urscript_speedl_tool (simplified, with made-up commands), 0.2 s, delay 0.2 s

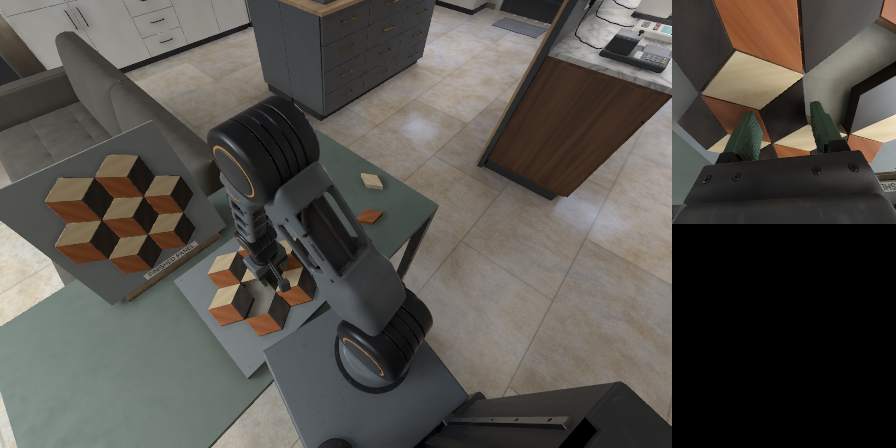R -180 717 340, 0 100 0, -69 0 -72, 60. Base. Camera 1600, 0 82 57, 100 0 0

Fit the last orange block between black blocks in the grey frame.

speedl(in_tool([-0.001, 0.001, -0.018, 0.00, 0.00, 0.00]), a=5)
rq_move(70)
set_base([0.000, 0.000, 0.00])
